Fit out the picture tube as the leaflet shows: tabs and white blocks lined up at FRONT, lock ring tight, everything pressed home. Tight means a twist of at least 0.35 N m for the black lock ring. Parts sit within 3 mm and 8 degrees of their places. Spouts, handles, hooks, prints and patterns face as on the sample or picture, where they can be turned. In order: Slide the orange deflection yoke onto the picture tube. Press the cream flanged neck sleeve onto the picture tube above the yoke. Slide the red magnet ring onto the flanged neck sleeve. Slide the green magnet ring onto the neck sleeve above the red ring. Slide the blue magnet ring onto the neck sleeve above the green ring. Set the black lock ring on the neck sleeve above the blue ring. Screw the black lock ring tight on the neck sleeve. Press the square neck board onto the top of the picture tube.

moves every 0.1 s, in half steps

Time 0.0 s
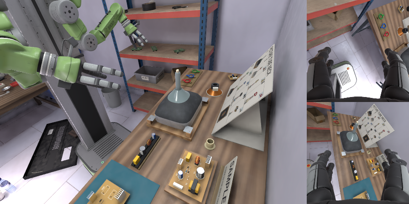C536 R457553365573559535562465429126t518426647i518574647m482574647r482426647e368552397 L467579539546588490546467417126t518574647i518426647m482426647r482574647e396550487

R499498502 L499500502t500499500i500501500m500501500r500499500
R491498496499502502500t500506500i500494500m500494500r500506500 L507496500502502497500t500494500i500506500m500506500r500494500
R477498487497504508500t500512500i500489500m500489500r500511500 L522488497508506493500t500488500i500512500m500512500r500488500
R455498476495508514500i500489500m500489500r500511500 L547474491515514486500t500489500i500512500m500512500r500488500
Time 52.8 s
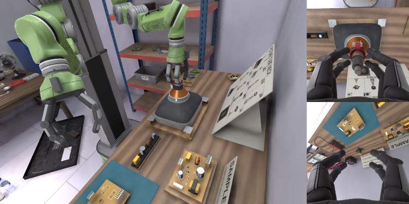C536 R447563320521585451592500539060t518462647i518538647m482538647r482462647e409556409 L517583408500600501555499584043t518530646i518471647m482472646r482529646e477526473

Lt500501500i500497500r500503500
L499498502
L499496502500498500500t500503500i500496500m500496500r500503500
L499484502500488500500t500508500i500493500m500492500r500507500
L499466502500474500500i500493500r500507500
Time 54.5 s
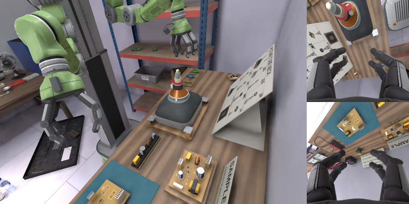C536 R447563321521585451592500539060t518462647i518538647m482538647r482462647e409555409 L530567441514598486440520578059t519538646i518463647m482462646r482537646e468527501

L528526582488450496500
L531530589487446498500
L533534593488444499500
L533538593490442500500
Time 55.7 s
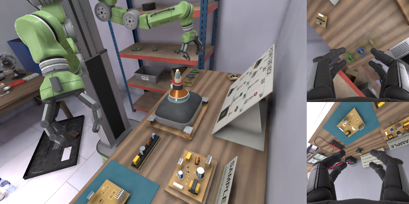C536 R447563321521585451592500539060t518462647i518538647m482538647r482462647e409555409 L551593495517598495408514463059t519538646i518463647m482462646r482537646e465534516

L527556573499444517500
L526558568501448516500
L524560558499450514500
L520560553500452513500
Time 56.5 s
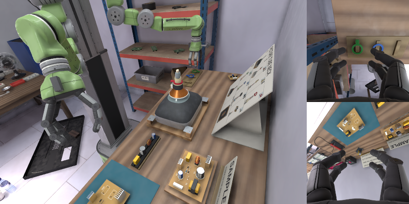C536 R447563321521584451592500539060t518462647i518538647m482538647r482462647e409555409 L559615516499600500447499415059t519538646i518463647m482462646r482537646e484536519

hold
hold
hold
hold
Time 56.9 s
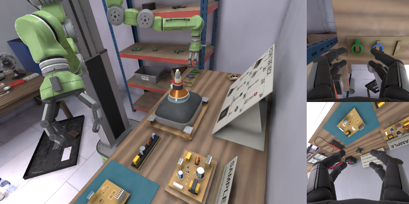C536 R447563321521585451592500539060t518462647i518538647m482538647r482462647e409555409 L559615516500600500447500415059t519538646i518463647m482462646r482537646e483536519

L499512502t500494500i500506500m500505500r500495500
L498530503500498500500t500489500i500511500m500511500r500489500
L499548504t500488500i500512500m500512500r500488500
L500556503498498499500t500488500i500512500m500512500r500488500
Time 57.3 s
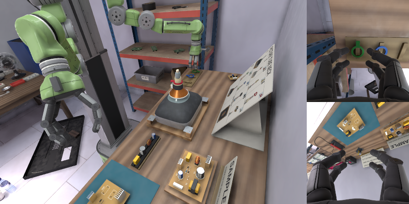C536 R447563321521585451592500539060t518462647i518538647m482538647r482462647e409555409 L559623517499600500448500415038t519527646i518473647m482472646r482528647e485538519

L498546503t500488500i500512500m500512500r500488500
L496528502t500488500i500512500m500511500r500488500
L497512500t500499499i500503499m500502499r500497499
Lt500494498i500510497m500509497r500490497
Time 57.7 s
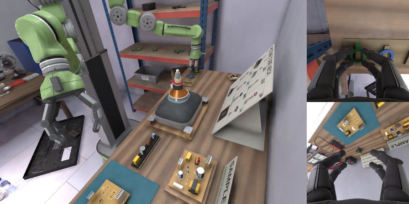C536 R447563321521585451592500539060t518462647i518538647m482538647r482462647e409555409 L559628517500600499448499414019t519517646i518482647m482481646r482518646e486540519

Lt500495498i500509497m500509497
hold
Lt500495499i500509497m500508498r500490497
Li500510496m500509497r500489496
Lt500494498i500512496m500510497r500487496
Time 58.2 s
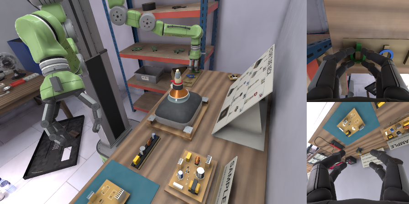C536 R447563321521585451592500539060t518462647i518538647m482538647r482462647e409555409 L559628517500600499448500415013t519514645i518484646m482484645r482517646e486540519

Lt500493498i500513495m500512496r500486495
Lt499492497i500514494m500513495r500485494
Li500516494m500514495r500484494
Lt499491496i500517493m500515494r500482493
Lt499490495i500518492m500517493r500481492
L499498502i500519491r500480491
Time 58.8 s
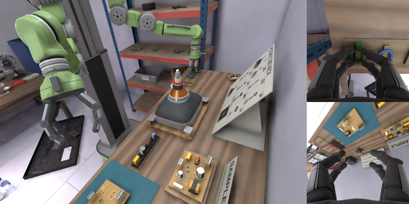C536 R447563321521585451592500539060t518462647i518538647m482538647r482462647e409555409 L559628517500600499448500415013t519514645i518485646m482484646r482517646e486540519

L498484499500502500500
L498464499500510500500
L494430491500534500500
L490404480500556500500
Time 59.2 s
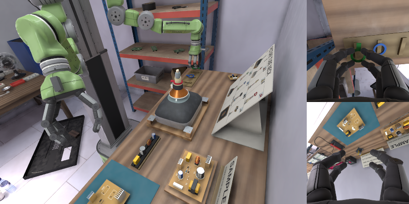C536 R447563321521585451592500539060t518462647i518538647m482538647r482462647e409555409 L558617515500600500434500425013t519514645i518485646m482485646r482517646e483538519

L487396468500566500500
L483404457500566500500
L478414446500566503500
L476422436500566503500e486484482
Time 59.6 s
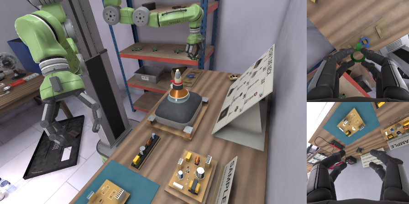C536 R447563321521585451592500539060t518462647i518538647m482538647r482462647e409555409 L554598505500600500406500465013t519514645i518485646m482485646r482517646e478532517

Re501500498 L474432432499562502500e486500482
Re500496500 L470438430499560502500e490506480
L468444426499562502500e496498479
Re500496500 L469448421499562502500e498500476
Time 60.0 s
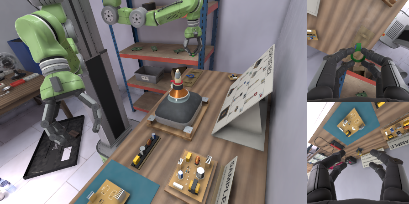C536 R447563321521585451592500539060t518462647i518538647m482538647r482462647e409555409 L548585489500600500400500510013t519514645i518485646m482485646r482517646e475532513

L468454423500560503500e501496476
L470458424500556503500e502488474
L471462425499556502500
L471464423499556502500
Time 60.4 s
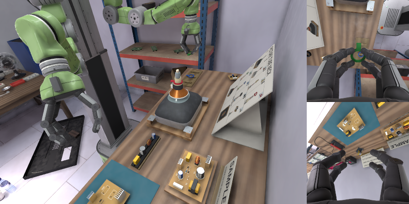C536 R447563321521585451592500539060t518462647i518538647m482538647r482462647e408554410 L542576473500600501414500550013t519514645i518485646m482485646r482517646e475530508

L468464420499558502500
L466464419500558500500
L466468416499560502500
L466470416497560500500
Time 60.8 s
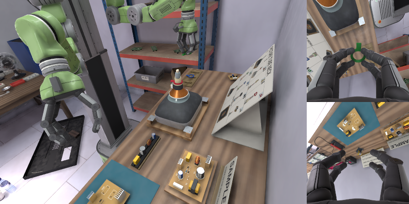C536 R447563321521585451592500539060t518462647i518538647m482538647r482462647e408554410 L535569454500600501444499583013t519514645i518485646m482485646r482517646e476526500

L466472416497558500500
L466474416499558502500
L467476417499558502500
L466480422500556500500
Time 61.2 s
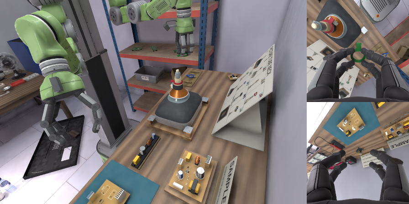C536 R447563321521585451592500539060t518462647i518538647m482538647r482462647e408554410 L528564436500600501484499599013t519514645i518485646m482485646r482517646e477523491

L466482422498554499500
L468482420497554500500e506478449
Re500504497 L467486417499556502500e504470448
L468494420497556500500
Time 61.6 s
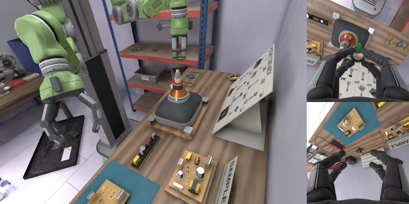C536 R446563321521584451592500539060t518462647i518538647m482538647r482462647e408554410 L520561417499600501526499597013t519514645i518485646m482485646r482517646e478518480

L471512433497550500500
L477524447498542499500
L486534472498526499500
L496532495
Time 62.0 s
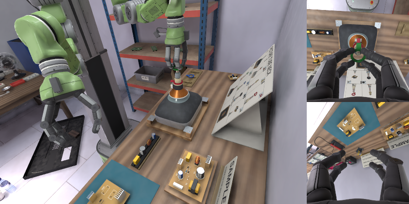C536 R447563320521585451592500539060t518462647i518538647m482538647r482462647e409555409 L517567407500600501550499587013t519514645i518485646m482485646r482517646e478520472

L499520504
hold
hold
hold
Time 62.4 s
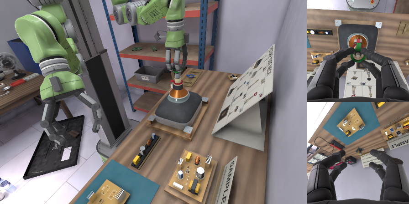C536 R447563321521585451592500539060t518462647i518538647m482538647r482462647e409555409 L517569408500600500550500587013t519514645i518485646m482485646r482517646e477522472

L500508503
L500516503
L499520504
L499520504
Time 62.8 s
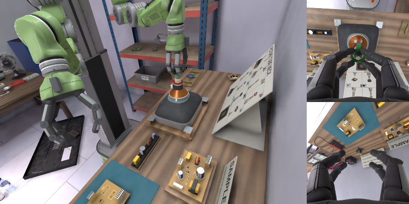C536 R447563320521585451592500539060t518462647i518538647m482538647r482462647e409555409 L517572407500600500550500587013t519514645i518485646m482485646r482517646e477523472

L499522504500502500500
L498520503
L498514503
L499510502
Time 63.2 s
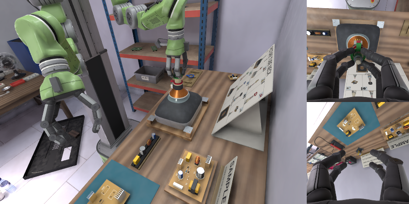C536 R447563320521585451592500539060t518462647i518538647m482538647r482462647e409555409 L517576408500600501550500586013t519514645i518485646m482485646r482517646e477526473

L500508503
L499506504
L499504504
hold
hold
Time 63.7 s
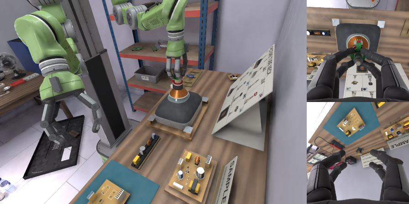C536 R446563321521585451592500539060t518462647i518538647m482538647r482462647e409555409 L517577407500600500550500586013t519514645i518485646m482485646r482517646e477526473

L499514504
L499524504
L499530504
L499530504
